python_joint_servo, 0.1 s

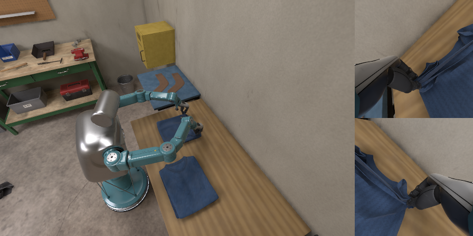R joints 107 20 -98 66 67 -62 55, 712 -121 865, -4 0 -100, 100 -1 -4, 0, tips 16 40 125, 22 52 126, 4 44 124. L joints 93 18 -70 65 49 -75 45, 714 118 866, -4 0 -100, -100 0 4, 0, tips 15 -36 125, 21 -50 125, 4 -50 125. Torso joints 180. Base. Camera 268 -788 1924, 26 62 -75, 91 -40 -2
right.servo_j([1.871, 0.343, -1.706, 1.155, 1.176, -1.090, 0.954])
right.gripper.move(0.000)
right.move_thumb(0.016, 0.040, 0.125)
right.move_index(0.022, 0.052, 0.126)
right.move_middle(0.004, 0.044, 0.124)
left.servo_j([1.624, 0.308, -1.229, 1.135, 0.856, -1.303, 0.788])
left.gripper.move(0.000)
left.move_thumb(0.015, -0.036, 0.125)
left.move_index(0.021, -0.050, 0.125)
left.move_middle(0.004, -0.050, 0.125)
torso.move(0.180)
base.move(0.000, 0.000, 0.000)

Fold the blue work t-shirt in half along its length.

right.servo_j([1.848, 0.323, -1.702, 1.107, 1.189, -1.082, 0.923])
right.move_thumb(0.021, 0.081, 0.102)
right.move_index(0.017, 0.023, 0.110)
right.move_middle(0.006, 0.034, 0.118)
left.servo_j([1.612, 0.287, -1.229, 1.087, 0.862, -1.287, 0.765])
left.move_thumb(0.021, -0.079, 0.102)
left.move_index(0.018, -0.023, 0.110)
left.move_middle(0.005, -0.036, 0.117)
